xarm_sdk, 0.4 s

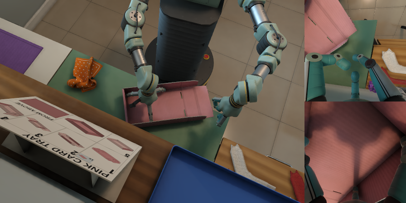R 648 -71 6, -1 1 -100, -89 -45 0, 142, tips 0 -107 128, 93 53 131, -92 54 131. L 661 262 129, 8 -15 -99, -33 93 -17, 9, tips 0 0 147, 16 -10 109, -16 -9 108. Base. Camera 1122 56 1191, -38 -8 -92, -28 96 3
right.set_servo_cartesian([648.2, -70.8, 6.0, 179.8, 0.5, -63.4])
right.set_gripper_position(850)
right.move_thumb(0.0, -106.9, 128.1)
right.move_index(93.1, 53.4, 130.9)
right.move_middle(-92.5, 54.1, 130.7)
left.set_servo_cartesian([661.2, 261.7, 129.3, -170.3, 1.6, -159.9])
left.set_gripper_position(56)
left.move_thumb(0.0, 0.3, 146.8)
left.move_index(16.3, -9.8, 108.7)
left.move_middle(-16.2, -9.2, 108.0)
base.move(0.0, 0.0, 0.0)

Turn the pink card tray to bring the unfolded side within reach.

right.set_servo_cartesian([651.0, -76.7, 5.5, 179.7, 0.5, -58.5])
right.move_thumb(0.0, -107.0, 129.2)
right.move_index(93.9, 53.9, 130.1)
right.move_middle(-93.6, 54.1, 129.6)
left.set_servo_cartesian([661.1, 261.6, 129.3, -170.3, 1.6, -159.9])
left.set_gripper_position(59)
left.move_thumb(0.0, 0.9, 146.9)
left.move_index(16.4, -9.8, 109.5)
left.move_middle(-16.0, -9.2, 108.1)
